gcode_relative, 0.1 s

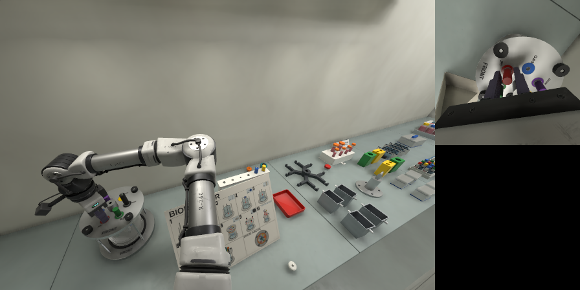R 659 256 206, -2 0 -100, 78 62 -1, 27. Base. Camera 253 -30 699, 78 -28 -56, -34 -94 0

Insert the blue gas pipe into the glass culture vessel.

G91 G1 X-0.3 Y-0.9 Z9.0 A0.0 B0.0 C0.0 S32.4
